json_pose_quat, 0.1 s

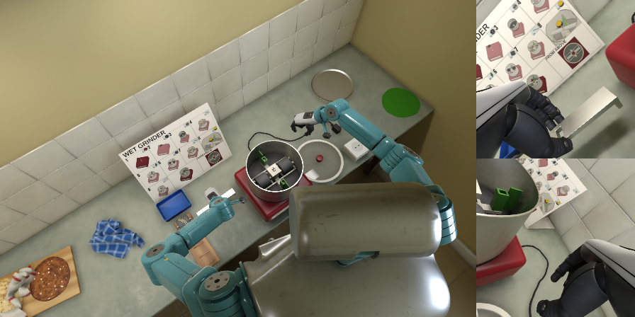R 550 -233 191, 0 0 -100, 71 70 0, 20, tips 15 23 124, 15 71 126, 6 43 75. L 425 202 84, 0 0 -100, -95 -30 0, 20, tips 15 -28 124, 22 -63 125, 4 -64 125. Base. Camera -6 176 1289, 44 -10 -89, -34 -94 -7
{"right": {"position": [0.550, -0.233, 0.191], "rotation": [0.001, 0.384, 0.923, 0.001], "gripper": 0.020, "thumb": [0.015, 0.023, 0.124], "index": [0.015, 0.071, 0.126], "middle": [0.006, 0.043, 0.075]}, "left": {"position": [0.425, 0.202, 0.084], "rotation": [0.002, -0.806, 0.592, 0.000], "gripper": 0.020, "thumb": [0.015, -0.028, 0.124], "index": [0.022, -0.063, 0.125], "middle": [0.004, -0.064, 0.125]}, "base": [0.000, 0.000, 0.000]}

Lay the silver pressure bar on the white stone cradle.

{"right": {"index": [0.015, 0.072, 0.126], "middle": [0.006, 0.043, 0.074]}, "left": {"position": [0.425, 0.201, 0.086], "rotation": [0.002, -0.806, 0.592, 0.001], "gripper": 0.006, "thumb": [0.017, -0.054, 0.115], "index": [0.020, -0.045, 0.119], "middle": [0.004, -0.056, 0.122]}}
